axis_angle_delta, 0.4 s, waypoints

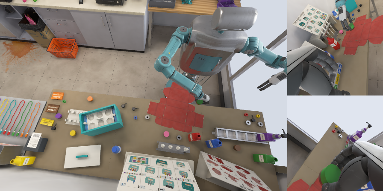R 443 12 209, 0 0 -100, 3 100 0, 40, tips 15 18 124, 21 73 125, 4 74 125. L 296 388 359, -1 -1 -100, -74 67 0, 57, tips 15 -10 124, 21 -82 125, 4 -83 125. Base. Camera 885 -345 1205, -37 -9 -93, -21 98 -1

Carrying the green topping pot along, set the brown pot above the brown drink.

right position: 0.0 0.0 0.0; rotation: -0.97 0.17 0.16 0.1; gripper: 2.5; thumb: 0.0 0.4 0.0; index: 0.0 -0.2 0.0; middle: 0.0 -0.1 0.0
left position: 0.0 0.0 0.0; rotation: -0.18 -0.97 0.17 0.2; gripper: 5.7; thumb: 0.0 0.0 0.0; index: 0.0 0.0 0.0; middle: 0.0 0.0 0.0
base: 0.0 0.0 -11.8
